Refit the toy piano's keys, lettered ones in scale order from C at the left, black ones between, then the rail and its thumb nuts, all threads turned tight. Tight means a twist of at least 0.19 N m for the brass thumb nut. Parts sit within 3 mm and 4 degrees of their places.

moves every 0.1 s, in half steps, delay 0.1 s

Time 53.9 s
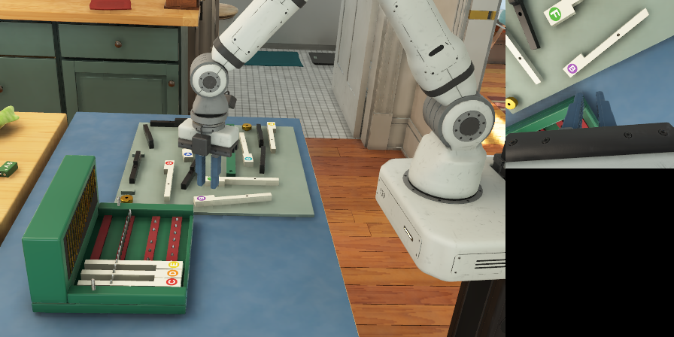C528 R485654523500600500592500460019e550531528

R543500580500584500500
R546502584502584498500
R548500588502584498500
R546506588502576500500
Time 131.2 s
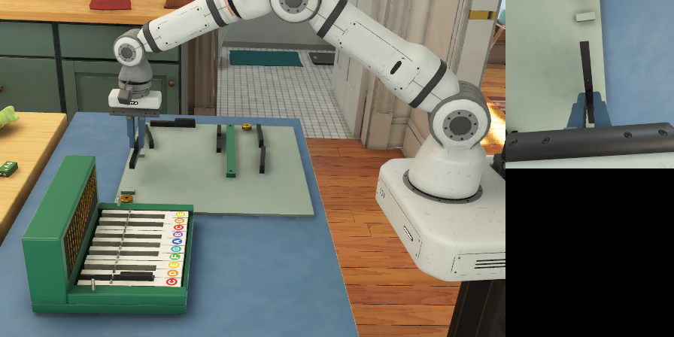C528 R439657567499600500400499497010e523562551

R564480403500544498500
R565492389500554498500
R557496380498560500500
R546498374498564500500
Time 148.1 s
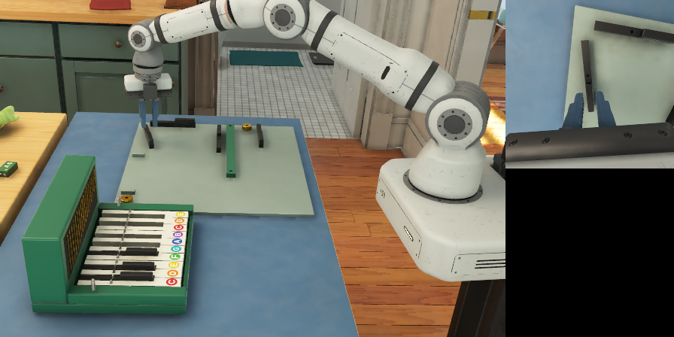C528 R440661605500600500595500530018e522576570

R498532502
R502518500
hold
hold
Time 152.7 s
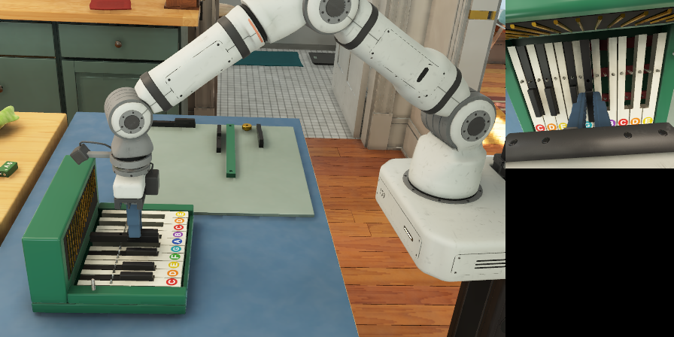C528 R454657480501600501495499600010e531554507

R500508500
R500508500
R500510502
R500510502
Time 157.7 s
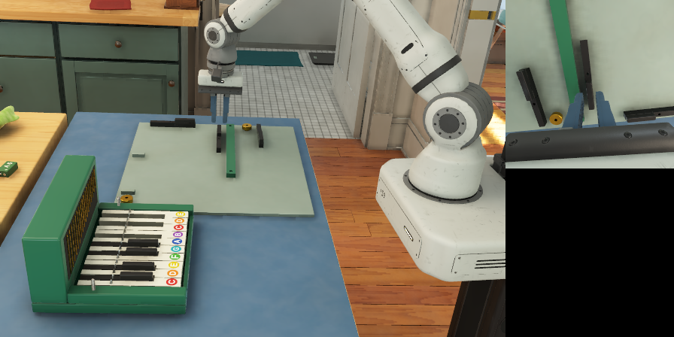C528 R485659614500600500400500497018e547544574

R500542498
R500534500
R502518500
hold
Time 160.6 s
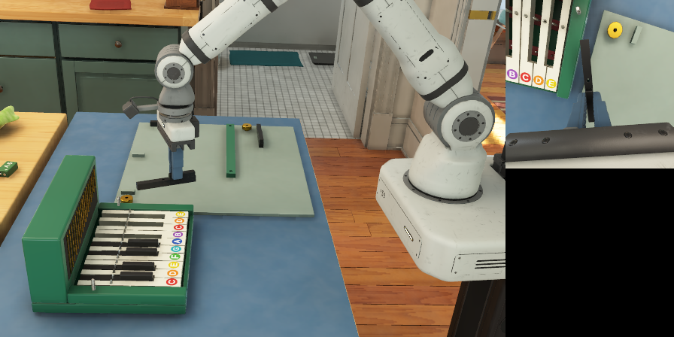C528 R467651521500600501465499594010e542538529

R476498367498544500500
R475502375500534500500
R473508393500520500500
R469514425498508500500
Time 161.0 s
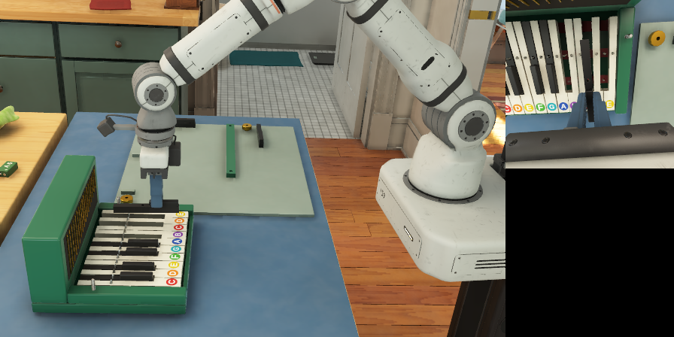C528 R461652494499600502493498600010e538543516

R464520460
R471520487
R484510497
hold
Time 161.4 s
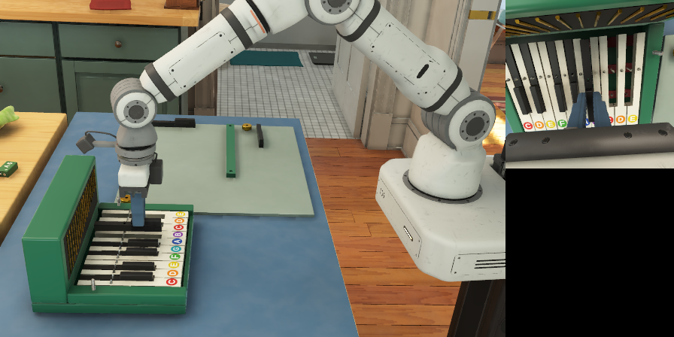C528 R454655487500600501495499600010e532551510

R502498500
hold
hold
hold
R498502500
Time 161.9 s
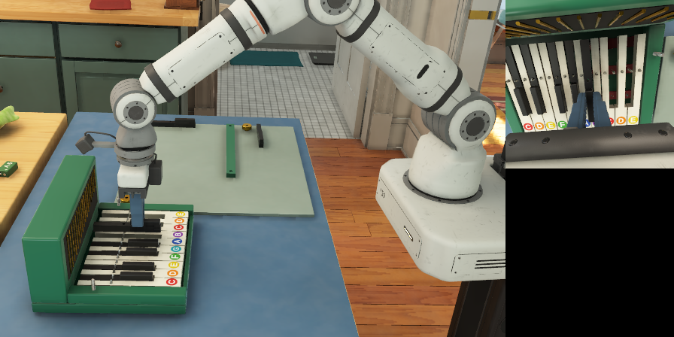C528 R454655486499600501494499600010e532552510

R498506500500500498500
R498508502
R500508502
R502508500
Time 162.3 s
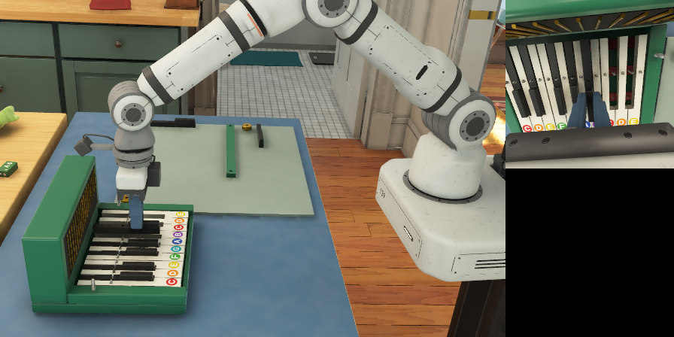C528 R454656487500600501494499600010e531553510

R502508500
R500508500
R500510500
R500510500
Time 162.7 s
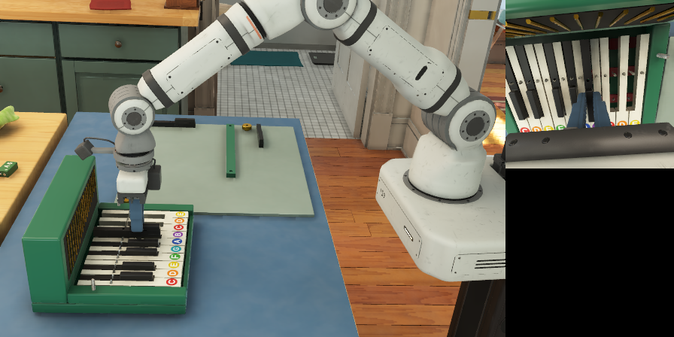C528 R454658487500600501494499600010e531553510

R500510500
R500508500
R500510500
R500510500
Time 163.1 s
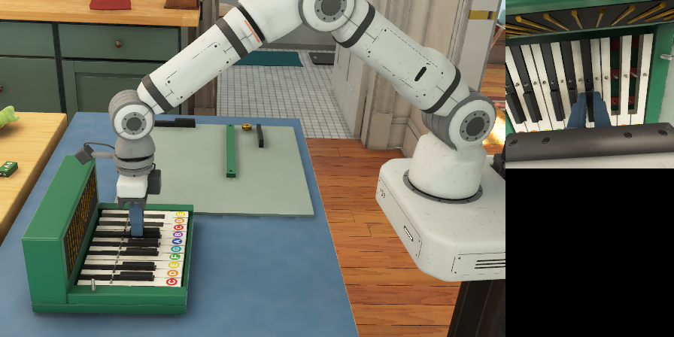C528 R454661487500600501494499600010e530555510

R502510500
hold
hold
R500500500
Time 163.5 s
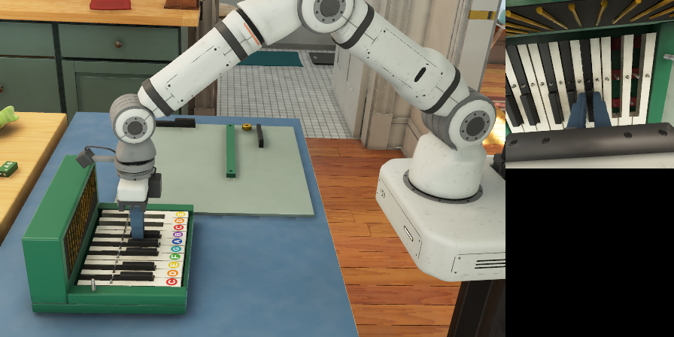C528 R454662487500600501494499600010e529555510

hold
R500500500500500500510
R500500500500500500508
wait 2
R500496500
R500478502
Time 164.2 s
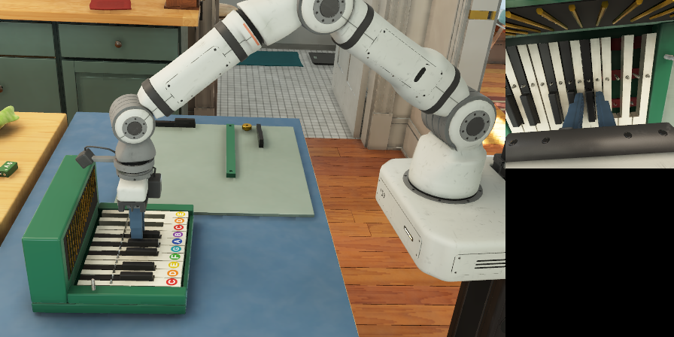C528 R454662487500600501494499600018e529555509

R502458506500502500500
R511450523500506500500
R520458543500510500500
R531476573500518500500
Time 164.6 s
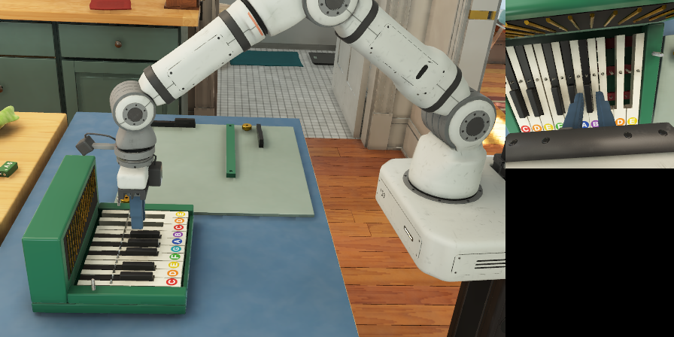C528 R455655488500600501496499600018e532551511

R542492600500526500500
R551500614500534500500
R553500618500538500500
R553500620502542498500
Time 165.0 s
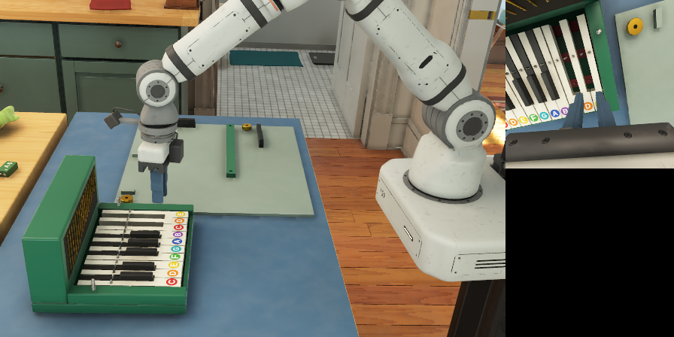C528 R463653507500600500514500599018e538542521

R553500622502544498500
R553500620500546500500
R553502620500548500500
R553502620502548498500
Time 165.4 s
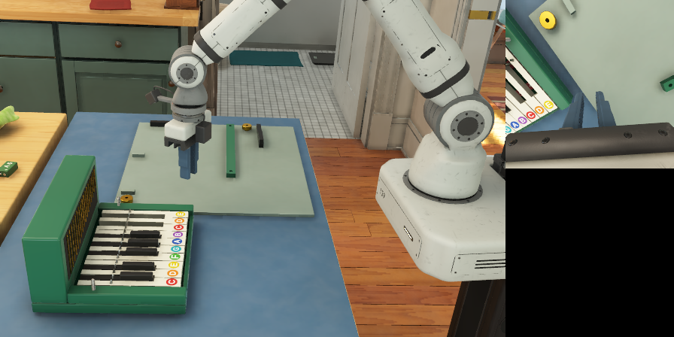C528 R475653533500600500545500589018e545534533

R551502622502548498500
R553500620500550500500
R553500620500550500500
R553502620502548500500
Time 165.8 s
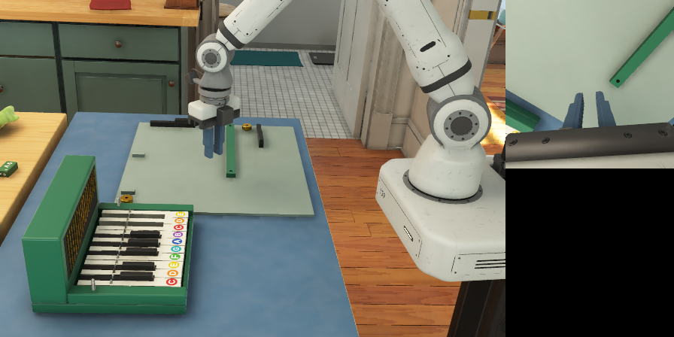C528 R486653558500600500573500568018e552531545

R551502622502546500500
R553502622502544498500
R553500622502544498500
R553502620502540500500
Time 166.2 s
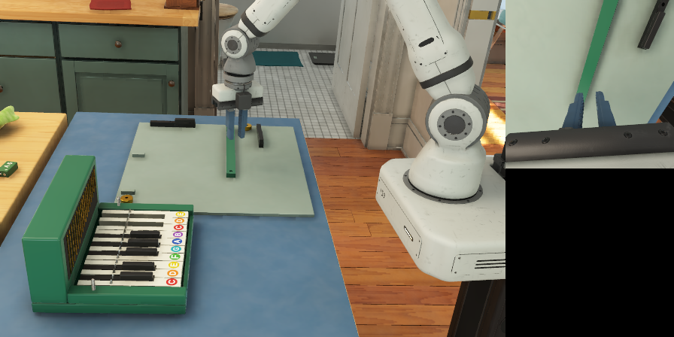C528 R498654583500600500592500539018e557529556

R551502618500536500500
R545504604500530500500
R536510586502522498500
R522522555502512498500
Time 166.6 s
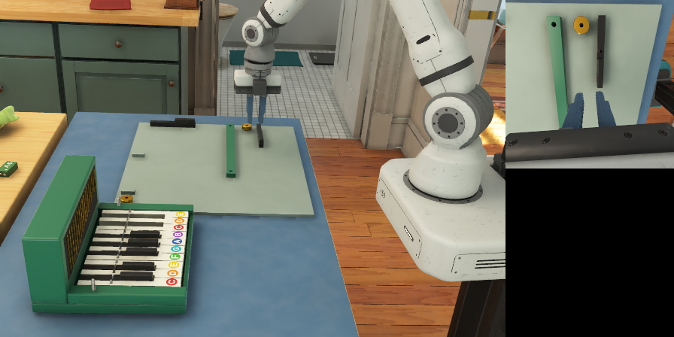C528 R509654607500600499599500513018e562531568

R511530529502506500500
R504522510502504500500
hold
hold
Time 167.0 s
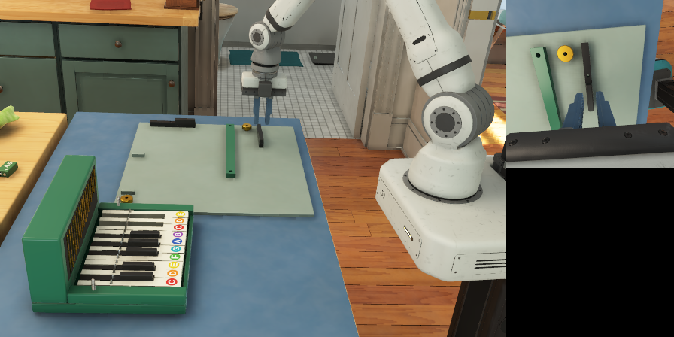C528 R513659615500600500600500506018e561534573

hold
R498518500
R498534498500498500500
R498540498
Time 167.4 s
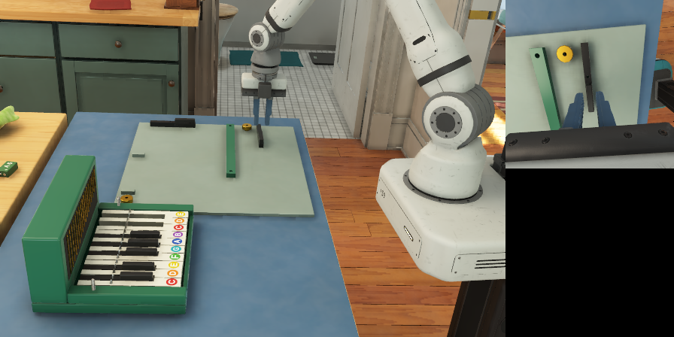C528 R512660614500600501600500506018e560534574

R500532498
R502518500
R500506500
hold
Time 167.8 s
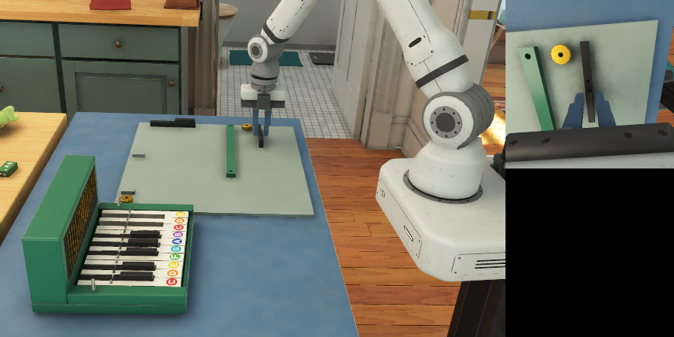C528 R512667614501600500600499507018e557537576

hold
R500500500500500500482
hold
hold
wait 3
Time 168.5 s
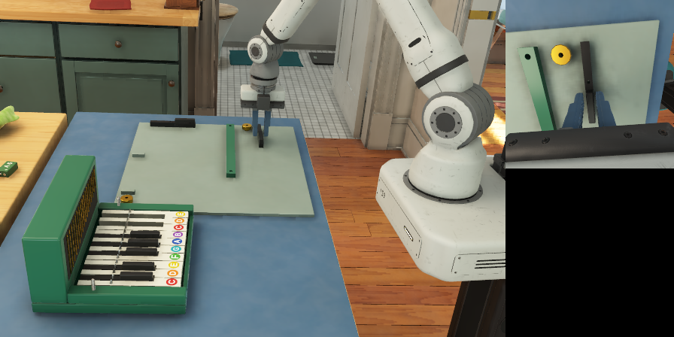C528 R512667614501600500600499507018e557538576

hold
hold
R500494500
R500476500
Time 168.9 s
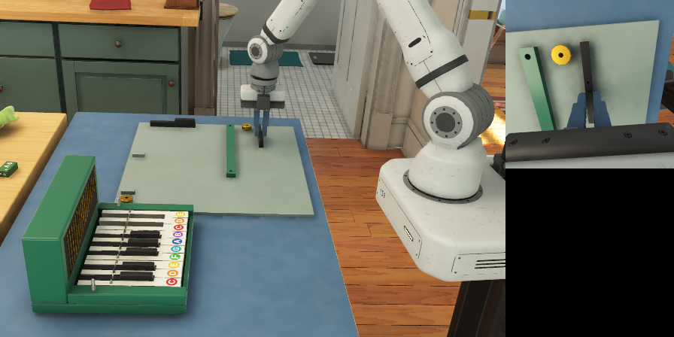C528 R512667614501600500600499507010e557538576

R500454496
R495434482500496500500
R484428463500490500500
R469448431500478500500
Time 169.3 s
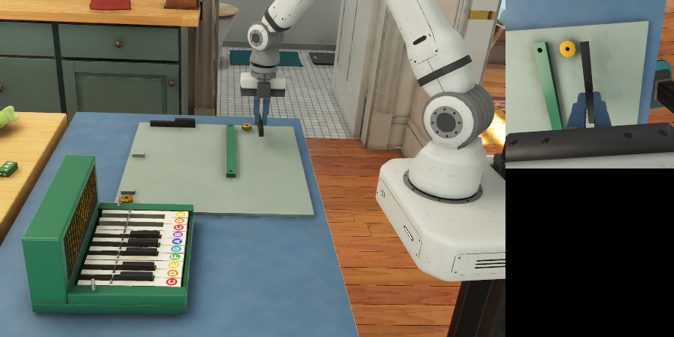C528 R511657612500600501600500509010e561533572

R456474402498468500500
R449490384498460500500
R445496377500454500500
R445500375500448500500
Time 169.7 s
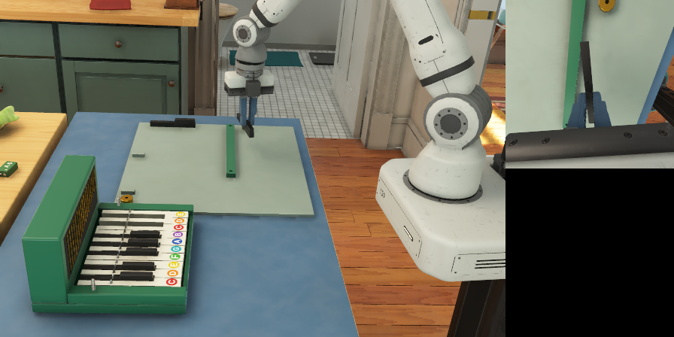C528 R502651591500600501594499533010e561529561

R445500375500446500500
R445500375498444500500
R446500373498440500500
R446500373498440500500
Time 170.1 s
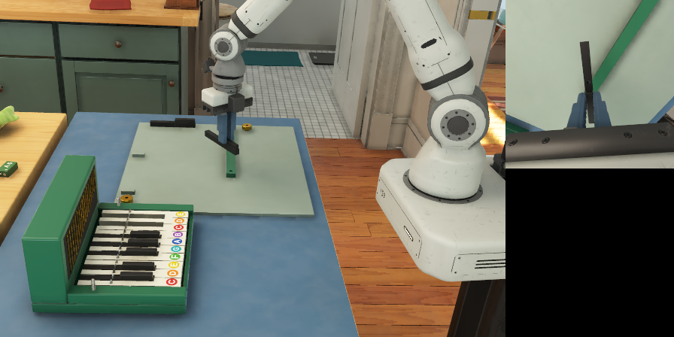C528 R490651565501600501574499567010e555529549

R445502375498440502500
R445500375498442502500
R445500375500444500500
R445500375500446500500
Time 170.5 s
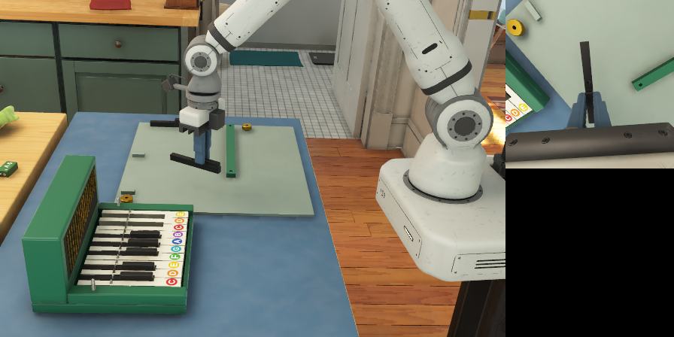C528 R478651539500600501539499592010e549532537

R445502375498450502500
R445500375498454502500
R445500377498460500500
R447506390500472500500
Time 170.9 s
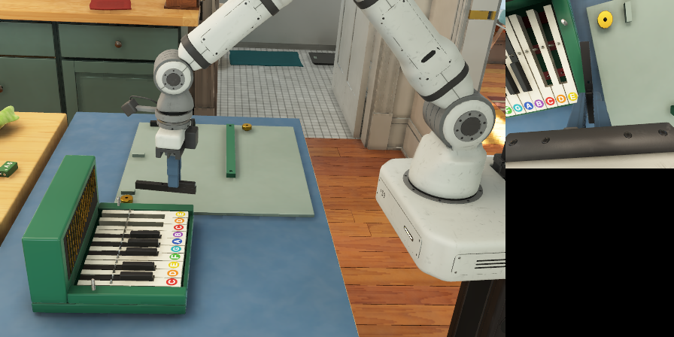C528 R466651513500600501504499600010e542538525

R448512412500486502500
R452518446498496502500
R459520474
R476514493
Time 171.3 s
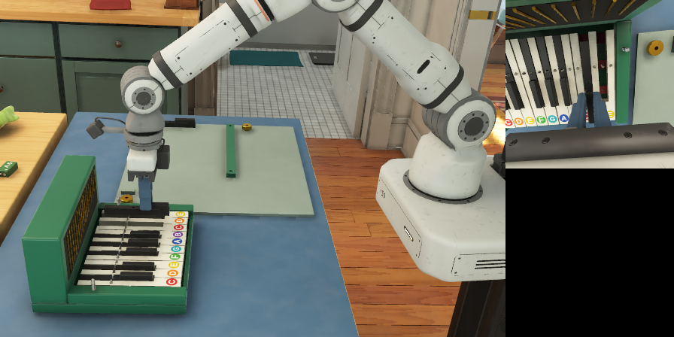C528 R455654497499600501495499600010e534547516

hold
hold
hold
R500502500
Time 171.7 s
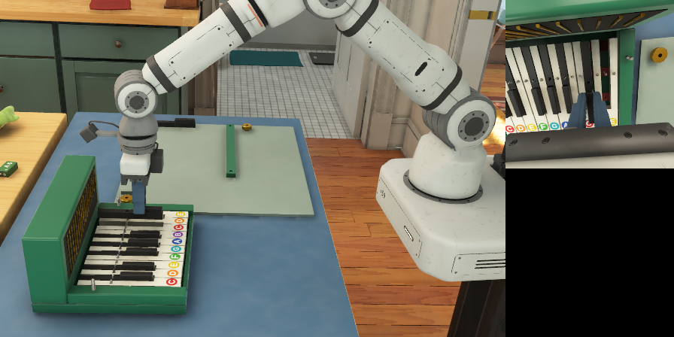C528 R453655497499600501495499600010e532550515

R498504500500500498500
R498508500
R498510502
R500508502
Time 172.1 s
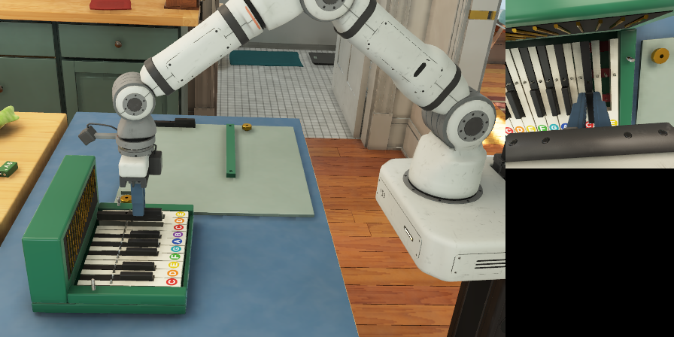C528 R453657497500600501495499600010e531551515

R502506500
R502506500
R500508500
R500510500
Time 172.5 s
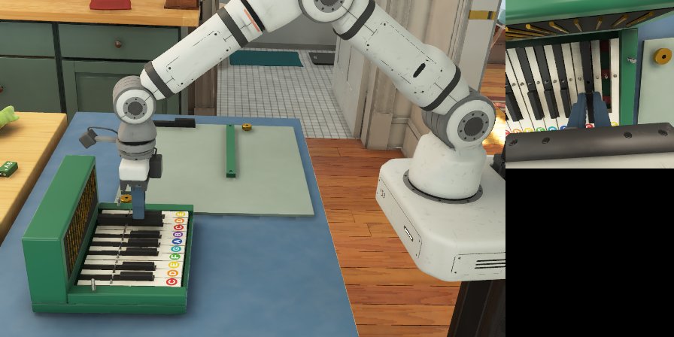C528 R453658497500600501495499600010e530552515

R500510500
R500510500
R500510500
R500510500
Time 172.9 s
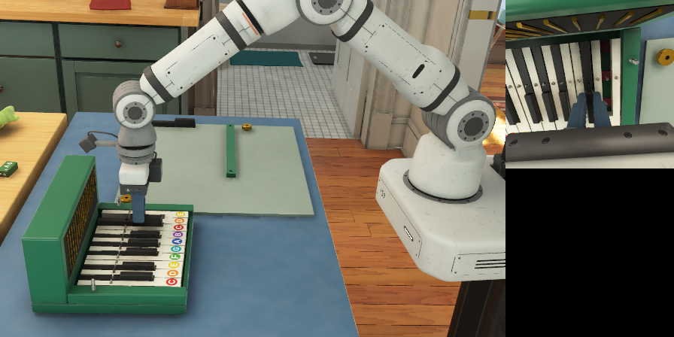C528 R453660497500600501495499600010e530553515

R500510500
R502508500
hold
R500500500
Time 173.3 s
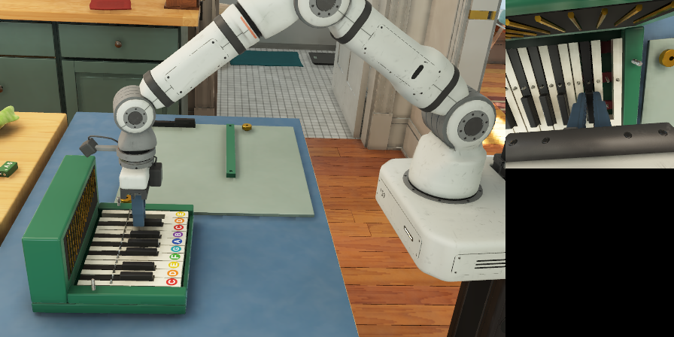C528 R453662497500600501495499600010e529554515

hold
hold
R502500500500500500510
R502500500500500500508
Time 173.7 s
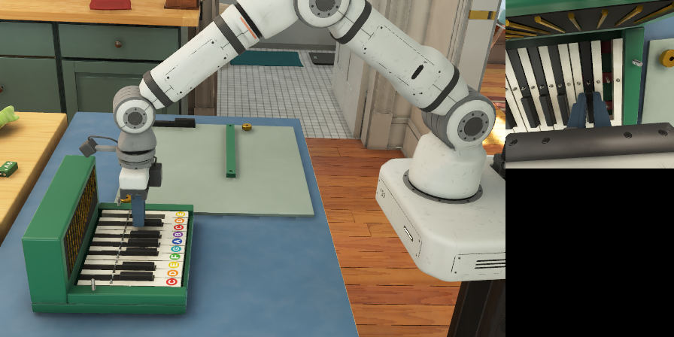C528 R453662497500600501495499600010e529554515

hold
hold
R500494502
R500476502
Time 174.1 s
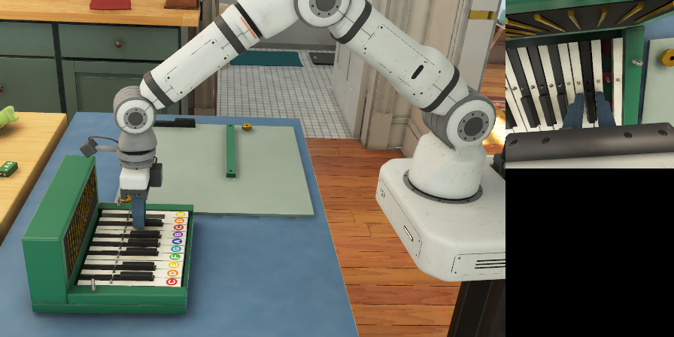C528 R453662497500600501495499600018e529554515

R500456506
R501452526
R502460554
R500478590
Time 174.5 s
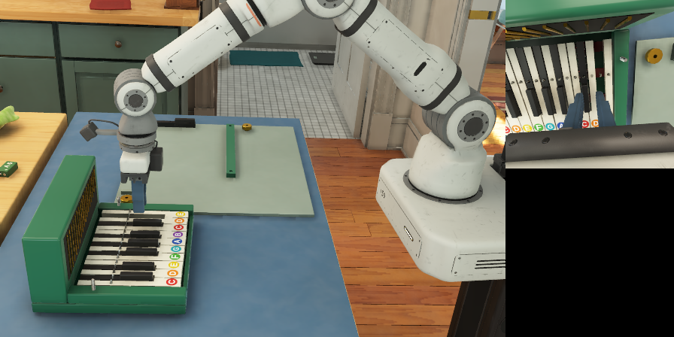C528 R453654501500600501495499600018e531550516

R501492616
R502502632
R502502638
R502502638500498500500
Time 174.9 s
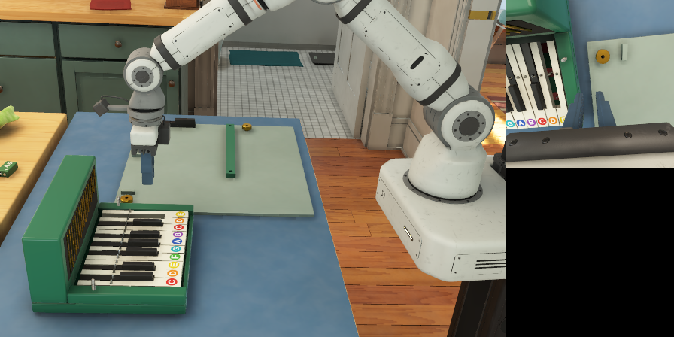C528 R454653525500600500495500600018e533547528

R502500636
R502502636
R502502638
R502502638
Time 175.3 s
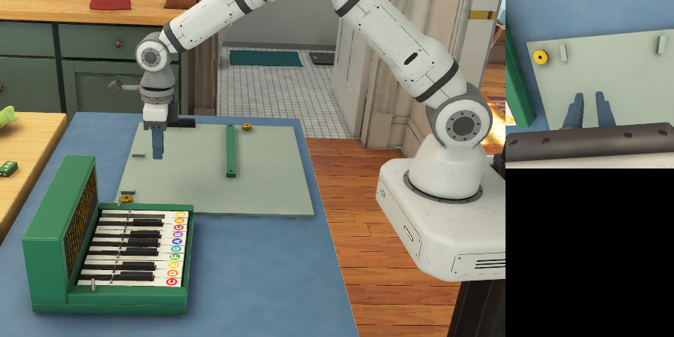C528 R454653550500600500494500600018e533547542

R502502636
R502502636
R502502636
R504502638
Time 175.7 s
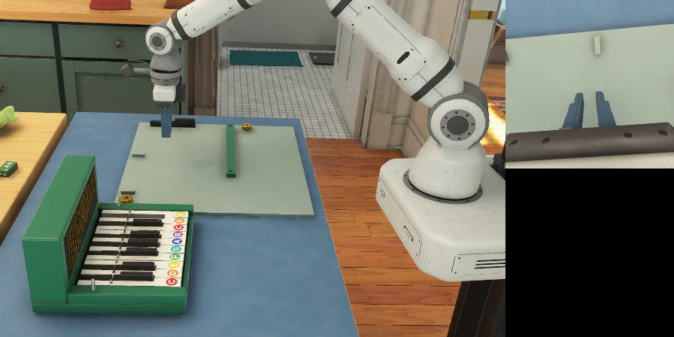C528 R455654583500600500494500600018e533551556

R502502636
R502502636502498500500
R502502632
R503504620
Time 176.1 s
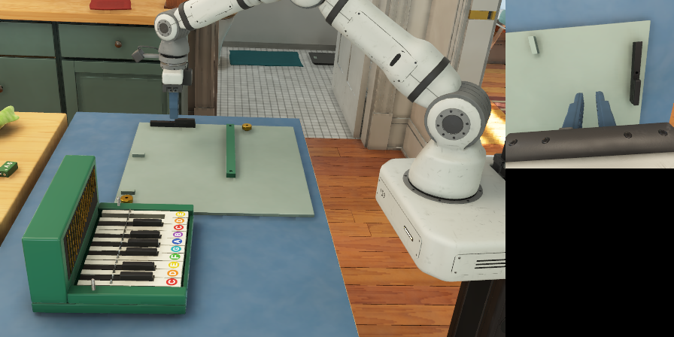C528 R456654612501600500493500600018e532559571

R504508598500500502500
R501520564
R501530534
R499522512
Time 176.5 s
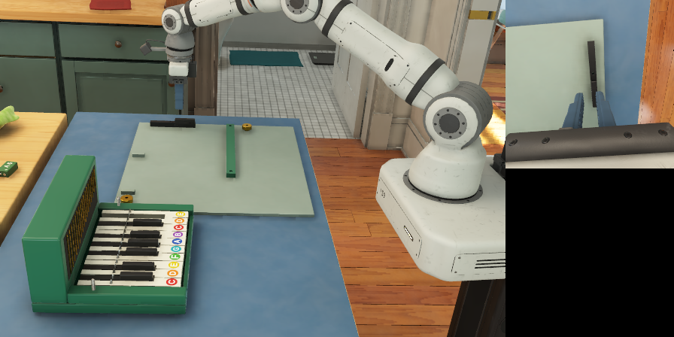C528 R457657630500600500493500600018e531570582

hold
hold
R500500500
R500504500
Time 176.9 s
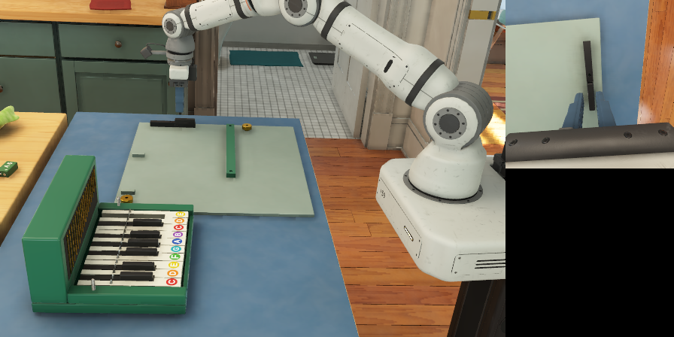C528 R457659631500600500493500600018e531572583

R500518502
R500532502500502500500
R500538502
R500532500
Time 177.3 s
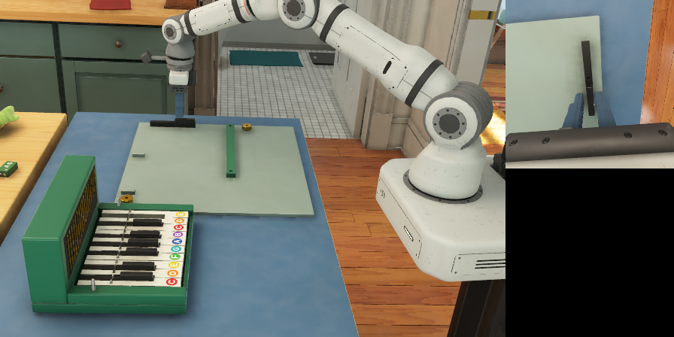C528 R457664631500600500494500600018e530574584

R500518500
hold
hold
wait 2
R500500500500500500482
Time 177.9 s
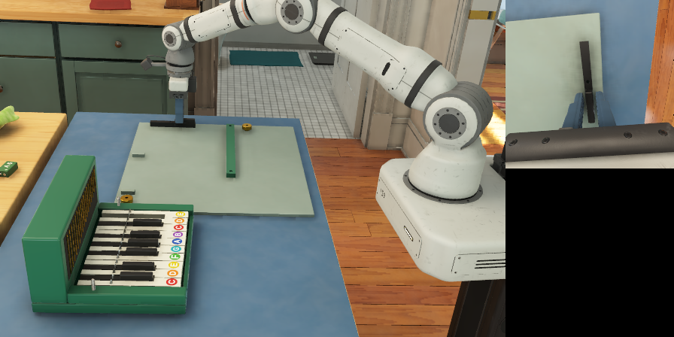C528 R456667631500600500494500600018e529576584

hold
hold
hold
R500496500
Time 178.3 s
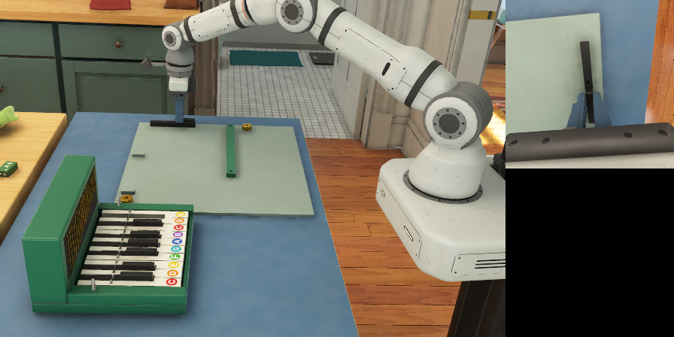C528 R456667631500600500494500600010e529576584

R500478500
R500454496
R501434480
R502428458
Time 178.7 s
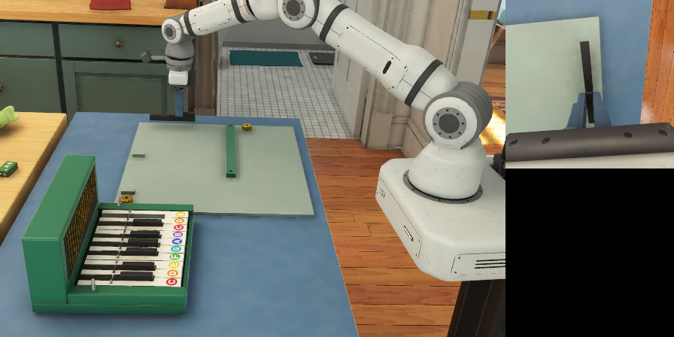C528 R456661631500600500494500600010e530574584

R503446424
R505472394
R504490374
R502496368
